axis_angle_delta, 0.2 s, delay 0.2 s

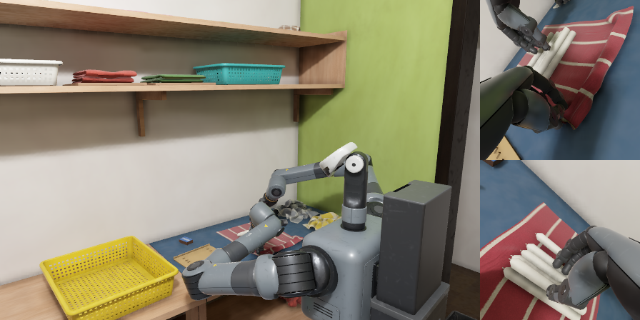R 612 -215 59, -7 0 -100, 100 -5 -7, 26, tips 17 26 124, 25 68 125, 6 68 125, -15 69 121. L 498 -101 25, 0 1 -100, -81 59 1, 0, tips 19 -58 117, 25 -65 123, 6 -42 122, -13 -53 121. Base. Camera -389 834 663, 72 -67 -20, -69 -73 -2

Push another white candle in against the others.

right position: 4.0 -0.5 0.2; rotation: -0.05 -0.81 -0.58 2.6; gripper: 2.8; thumb: 0.0 -0.1 0.0; index: 0.0 0.0 0.0; middle: 0.0 0.0 0.0; ring: 0.0 0.0 0.0
left position: 0.0 0.0 0.0; thumb: 0.2 -1.2 -0.7; index: -0.1 1.1 -0.4; middle: 0.0 0.4 -0.3; ring: 0.0 0.0 0.0
base: 0.0 0.0 0.0
